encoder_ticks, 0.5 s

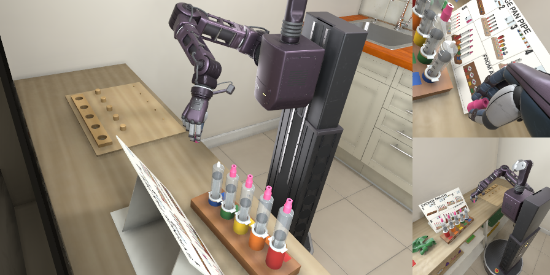R joints 110 6 -104 111 72 -49 61, 396 169 194, 0 0 -100, 58 82 0, 9, tips 12 27 104, 19 49 105, 5 49 105, -9 36 47, -18 35 43. Torso joints 633. Base. Camera 641 974 765, -26 -78 -56, -96 28 6
3304,2121,860,3307,2866,1486,2747,9,12,27,104,19,49,105,5,49,105,-9,36,47,-18,35,43,633,0,0,2048

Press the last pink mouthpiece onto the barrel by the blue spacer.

3223,1943,986,3075,2999,1456,2434,0,13,41,100,18,44,103,5,41,101,-9,36,46,-18,34,43,634,0,0,2048
